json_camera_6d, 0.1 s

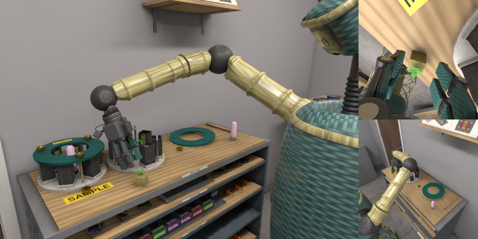R -170 141 876, 35 92 18, 24 -27 93, 53. Base. Camera 1362, 0 -96 -28
{"arm": {"position": [-0.170, 0.141, 0.876], "rotation": [-0.904, 0.285, 0.318, 0.243, -0.271, 0.932], "gripper": 0.053}, "base": [0.000, 0.000, 0.000]}

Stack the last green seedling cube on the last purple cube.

{"arm": {"position": [-0.168, 0.156, 0.879], "rotation": [-0.904, 0.285, 0.318, 0.243, -0.271, 0.932], "gripper": 0.054}, "base": [0.000, 0.000, 0.000]}
